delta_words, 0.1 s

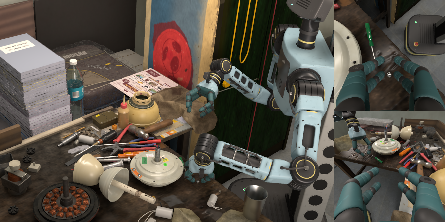R 185 1055 1667, -46 46 -76, -86 0 52, 39, tips 19 -28 131, 19 27 131, -19 27 131, -19 -27 131. L 190 1149 1388, 0 89 45, 100 0 -1, 19, tips 19 18 131, 19 -18 131, -19 -17 131, -19 18 131. Camera 1172, 4 54 84, 100 -7 0

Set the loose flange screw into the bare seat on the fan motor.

R right 0 open 1t500500500i500501500m500501500r500499500 L down 3 near 1 tipaway 0 close 8t500495500i500504500m500504501r500496500
